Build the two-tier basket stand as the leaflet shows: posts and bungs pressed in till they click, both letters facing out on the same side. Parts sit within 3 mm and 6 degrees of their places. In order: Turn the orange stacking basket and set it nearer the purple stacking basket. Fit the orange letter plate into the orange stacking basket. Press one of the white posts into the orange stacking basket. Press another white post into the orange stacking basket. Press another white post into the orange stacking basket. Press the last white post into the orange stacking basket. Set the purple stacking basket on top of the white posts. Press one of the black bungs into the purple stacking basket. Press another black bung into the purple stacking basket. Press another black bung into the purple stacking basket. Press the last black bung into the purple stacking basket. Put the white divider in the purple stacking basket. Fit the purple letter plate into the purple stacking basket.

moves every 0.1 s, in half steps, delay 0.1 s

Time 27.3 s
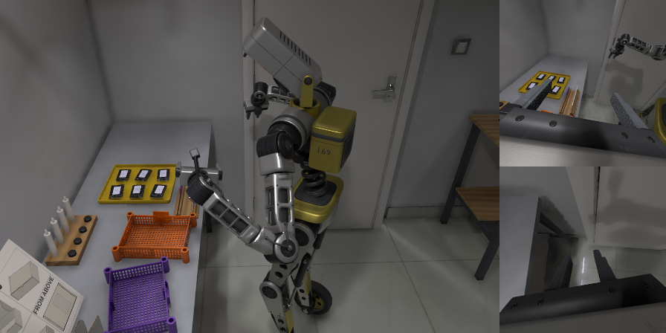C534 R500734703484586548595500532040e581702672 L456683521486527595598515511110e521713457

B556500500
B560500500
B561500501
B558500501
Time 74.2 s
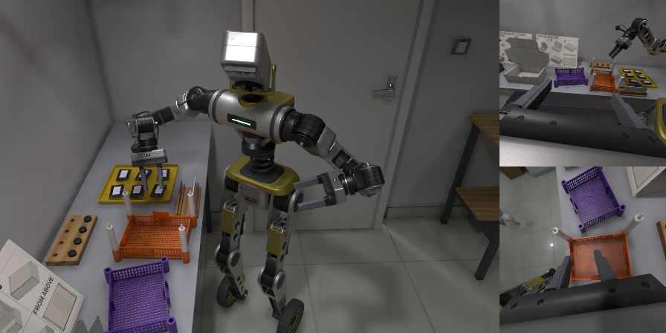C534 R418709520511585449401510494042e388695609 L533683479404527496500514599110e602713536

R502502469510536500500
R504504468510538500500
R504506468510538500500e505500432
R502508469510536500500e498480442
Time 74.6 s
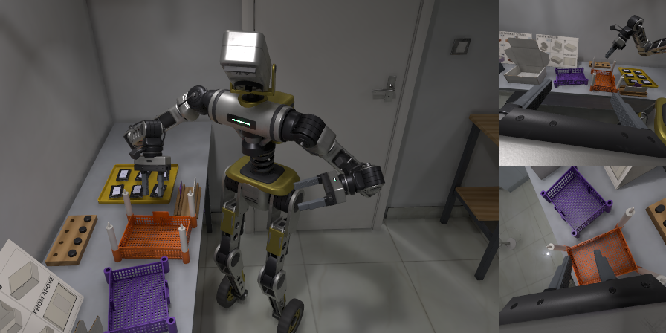C534 R419710513497589455403509523042e389699592 L533683479404527496500514599110e602713536

R502510469508536501500e494470448
R502512469507536500500e497468448
R501514467507536500500e499468448
R498516467508538501500e502466449
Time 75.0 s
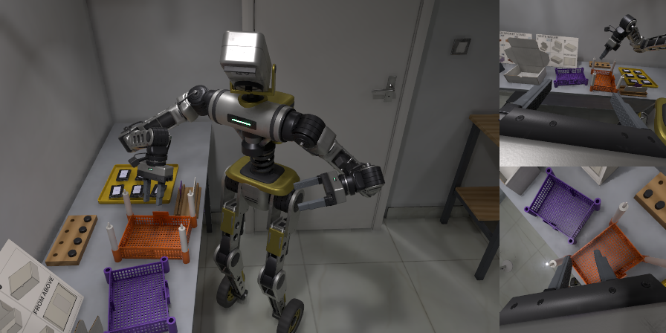C534 R419712506485592463413506550042e388693580 L533683479404527496500514599110e602713536

R497520465507538500500e506468451
R496526464506536501500e509470454
R494534462504536502500e510472456
R491540460504536502500e517486455
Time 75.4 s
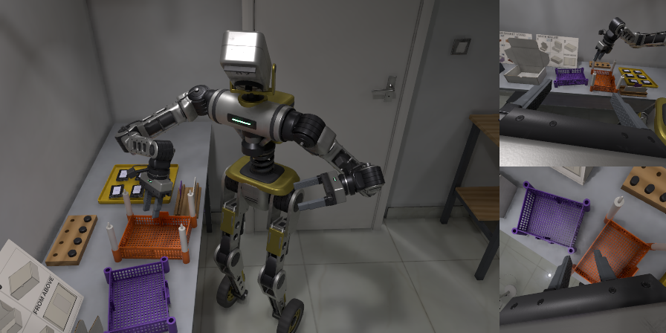C534 R418717498475593474431502572042e390686569 L533683479404527496500514599110e602713536

R484554457502536503500
R479568454499536506500
R475580452496536505500
R475584452496534505500
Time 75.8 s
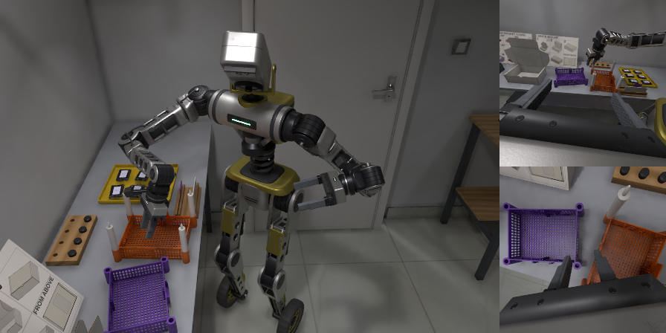C534 R414730488466593484454499589042e395687559 L533683479404527496500514599110e602713536

R477576458496530505500
R481558467496524505500
R490532483498512504500
hold
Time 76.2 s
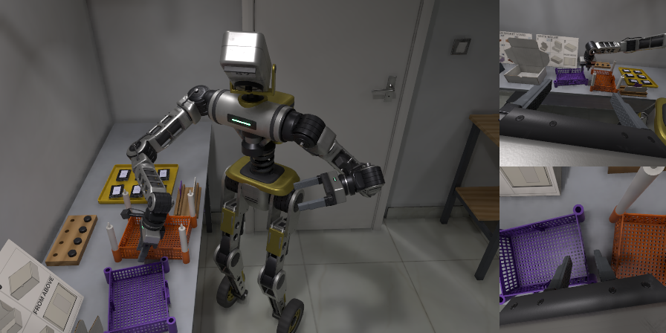C534 R409745480460591490474499596042e403693552 L533683479404527496500514599110e602713536

R500502500
R500502500499500498500
R500500500
R497502500500500500496
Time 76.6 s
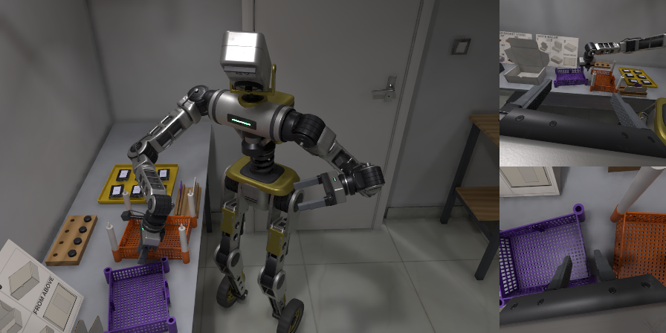C534 R409746479460591489474500597042e404693552 L533683479404527496500514599110e602713536

R489520498
R481540494
R478554494
R479560495
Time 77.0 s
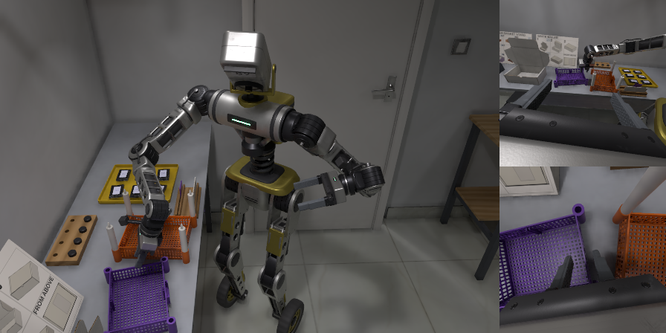C534 R406752479460591490474500597038e405694552 L533683479404527496500514599110e602713536

R485556496498500501500
R490548497
R496528498
hold
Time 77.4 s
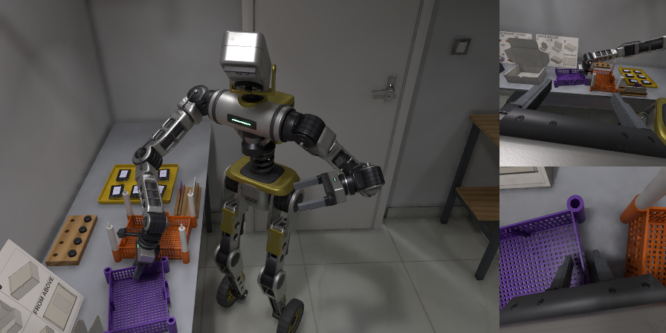C534 R403763478459591489474500597038e407698552 L533683479404527496500514599110e602713536

hold
R498500501500500500462
R498500501
hold
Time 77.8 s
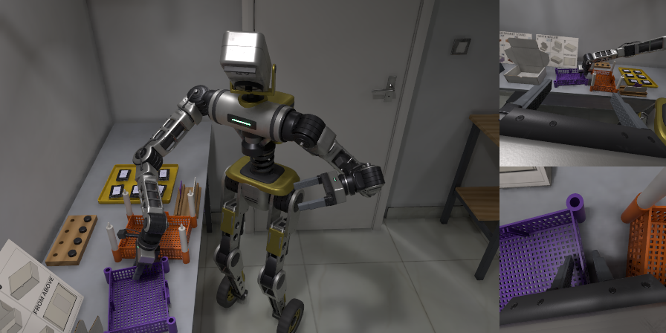C534 R403763478459591489474500597020e408699552 L533683479404527496500514599110e602713536

hold
hold
hold
R502474499
R500444500
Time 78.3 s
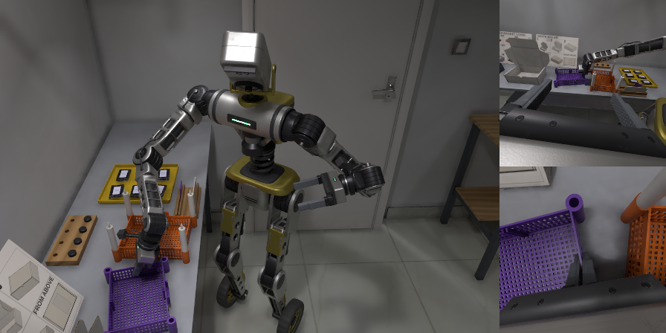C534 R403763478459591490474499597003e408699552 L533683479404527496500514599110e602713536

R494418499497498500500
R490404503499496498500
R485396503499492498500
R481394504497490500500
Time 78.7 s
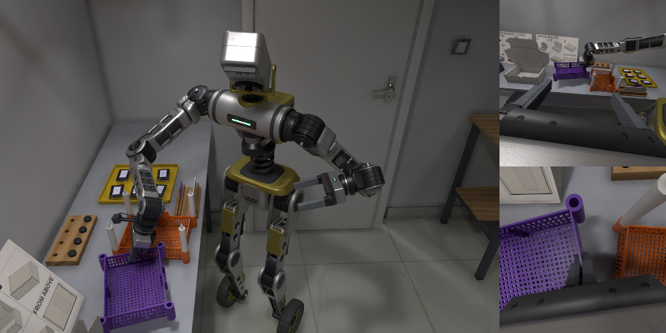C534 R402745478460591488471500596003e403693553 L533683479404527496500514599110e602713536

R479394505498490501500
R482392506500490500500
R483392507499488498500
R481396514497486500500
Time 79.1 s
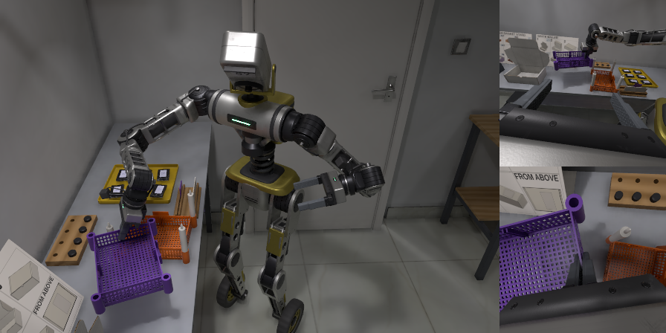C534 R398721480461591485463499593003e396682555 L533683479404527496500514599110e602713536

R480408527498478501500
R483424537500470500500
R486446545499466498500
R488466548497464500500
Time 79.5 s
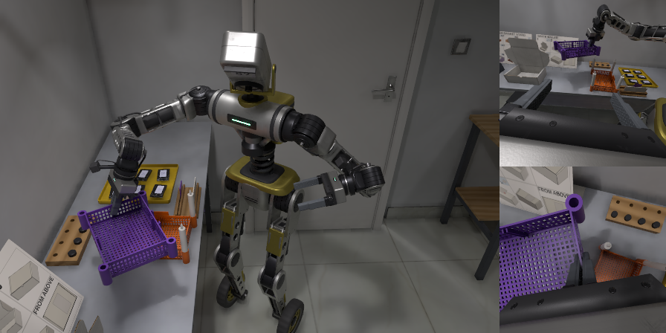C534 R394702486465591478446500584003e390674562 L533683479404527496500514599110e602713536

R492484550498464501500
R495494551500464500500
R495500551499464498500
R495504551499464498500
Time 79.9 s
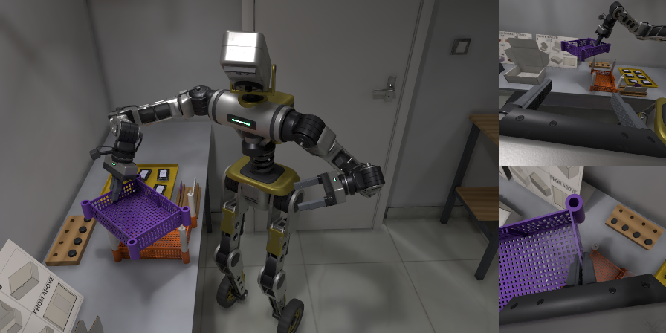C534 R392699498472591468424500565003e383673577 L533683479404527496500514599110e602713536

R495506551500464500500
R495508551500464500500
R493512548499464498500
R490516544500466497500
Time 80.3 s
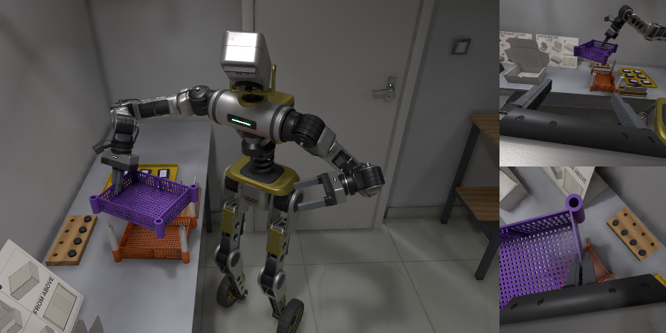C534 R391701509482590461409499540003e380673594 L533683479404527496500514599110e602713536

R487526539500466497500
R484534532500464500500
R480538527500466500500
R481538521499472498500
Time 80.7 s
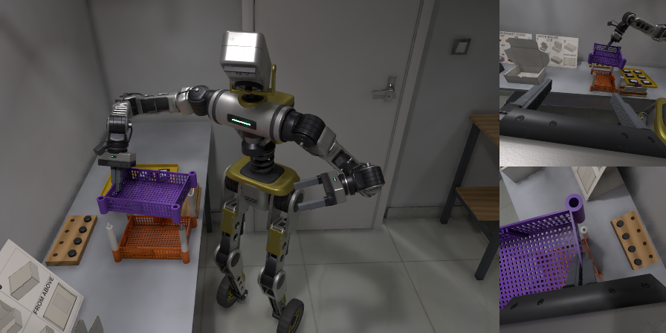C534 R388707517494591458401499514003e380673608 L533683479404527496500514599110e602713536

R489524513499484498500
hold
R500498500 L500500500
hold
R500502500500500497500
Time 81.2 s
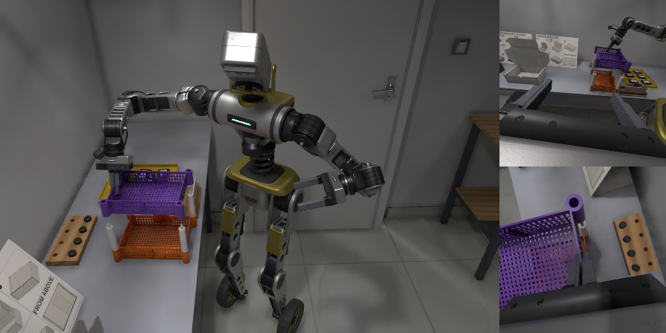C534 R385711519498591458400500503003e381673614 L533683479404527496500514599110e602713536

R500518500
R499534498500500497500
R497536500
R500530500500498497500
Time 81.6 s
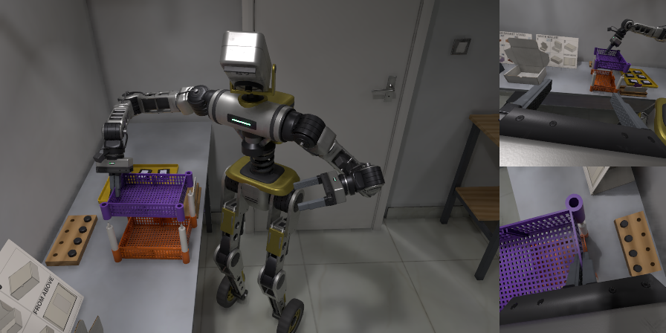C534 R385716519499591458400500503003e382674614 L533683479404527496500514599110e602713536

R501526502
R501522502
R500512500
hold
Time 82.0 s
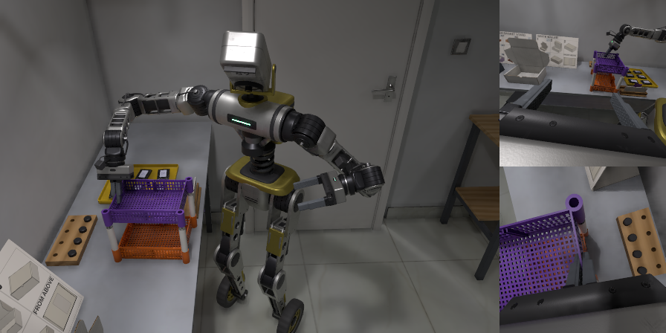C534 R385722519500591458400501503003e382675614 L532683479404527496500514599110e602713536

hold
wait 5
R503506500
R503516500500500500522
R501514502
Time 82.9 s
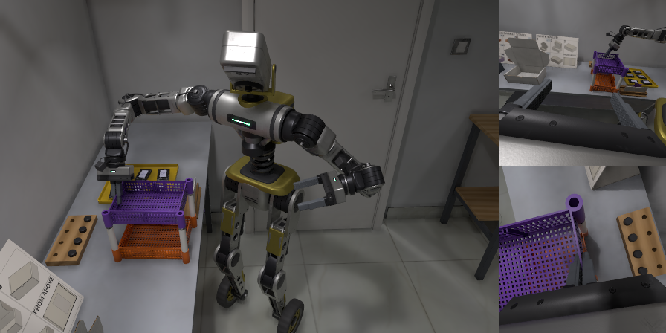C534 R385723519500591458400501503003e382675614 L532683479404527496500514599110e602713536

hold
hold
hold
hold
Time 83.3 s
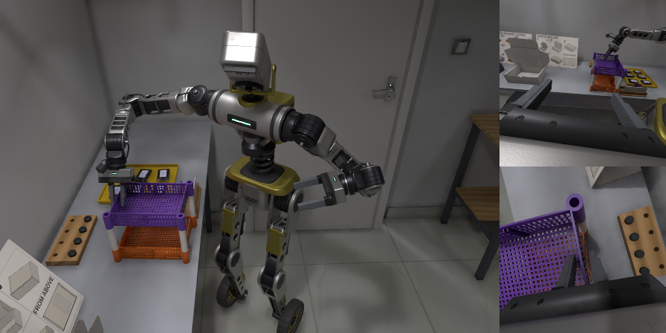C534 R385725519499591458400501503025e382676614 L533683479404527496500514599110e602713536

hold
R500476500
R497450500500500500507
R488436497497500500500
R471436491496498501516
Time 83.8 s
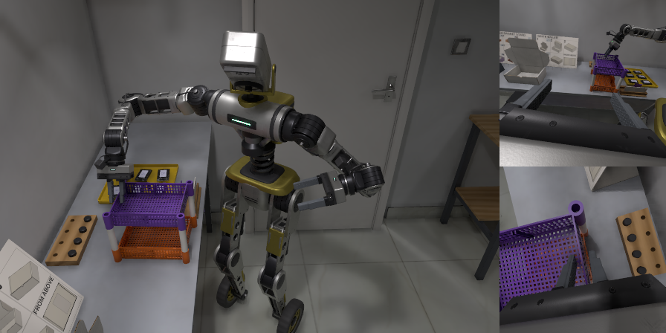C534 R385719519499591458400501503032e382675614 L532683479404527496500514599110e602713536

R442454485492498499500
R422482478486498498504
R415516475483498500500e499500496
R419542477484496502500e501510494
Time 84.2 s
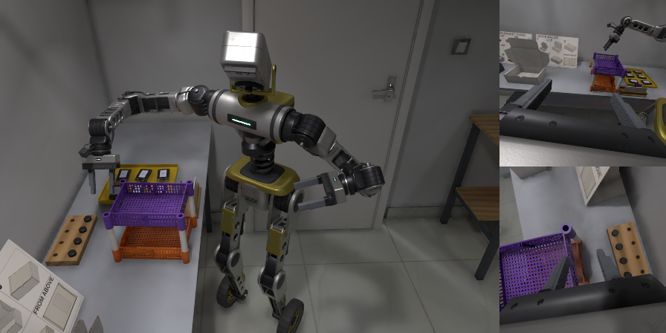C534 R373709516501588452400502502052e381673613 L533683479404527496500514599110e602713536

R426556480484496502500
R433568480483498500500
R436574480483498500500
R441578484486498501500
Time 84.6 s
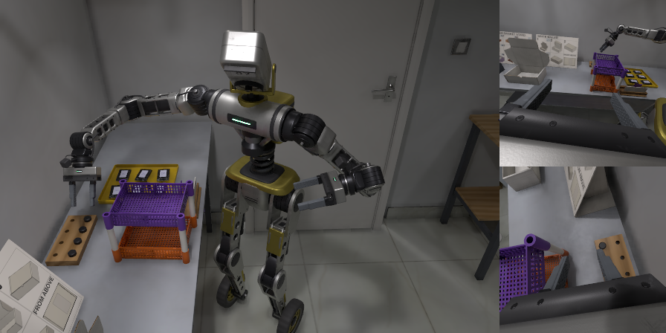C534 R357721511502581441400502499052e382677611 L533683479404527496500514599110e602713536

R451582487486498501500
R462584488484498502500
R473574490487498502500
R485558493491498501500
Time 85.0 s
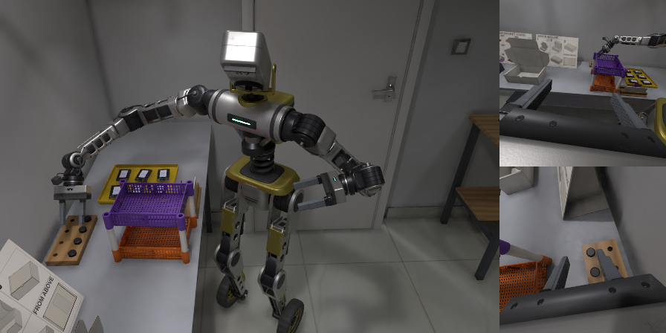C534 R346738508503574432400501496052e383686604 L533683479404527496500514599110e602713536

R492532496496500501500
hold
R500500500
hold
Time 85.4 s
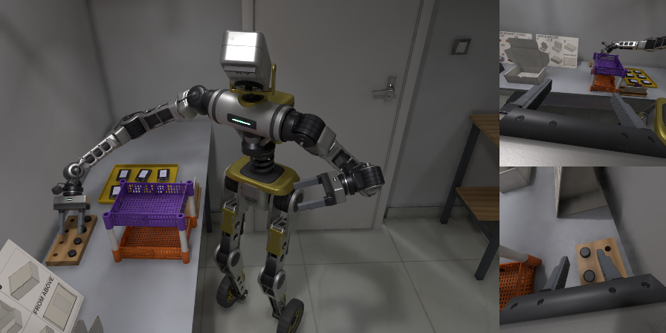C534 R343746507504571429400501496052e385691601 L532683479404527496500514599110e602713536

R500504497
R501516487
R502532472
R501544464
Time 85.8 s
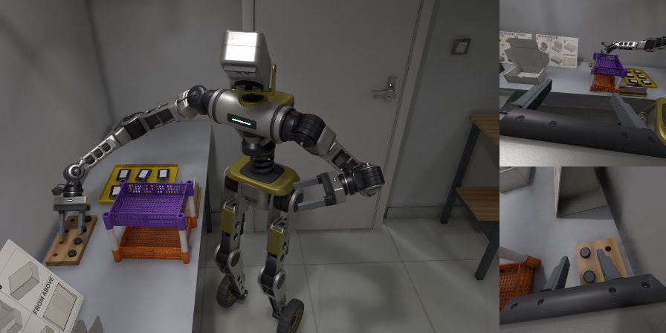C534 R344748506503571429400501496052e385692599 L533683479404527496500514599110e602713536

R500550463
R499550471498502501500
R500542480
R500524493
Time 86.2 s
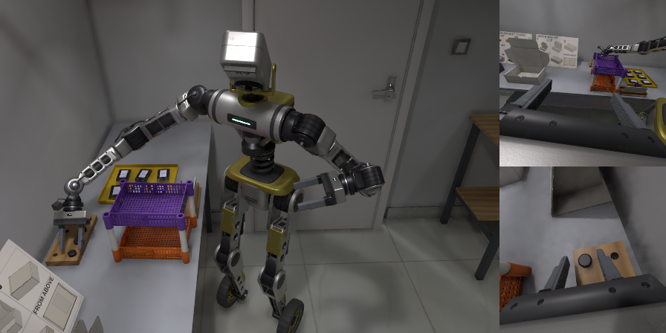C534 R344758498503570429400501496052e389697588 L533683479404527496500514599110e602713536

hold
R500500500
R500500500501500502460
R500500500500500500460
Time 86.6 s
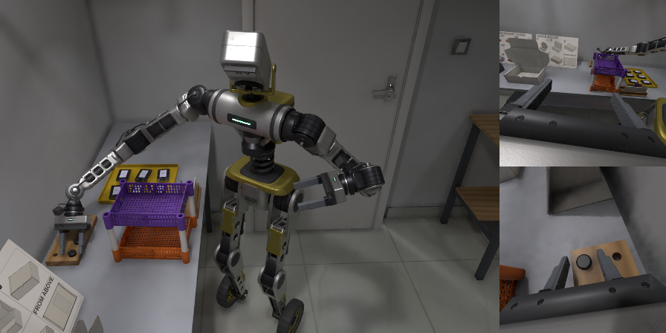C534 R344761497503570429400500496052e390698585 L533683479404527496500514599110e602713536

R500500500500500500460
R501502502502500499473
hold
R500500500500500500500
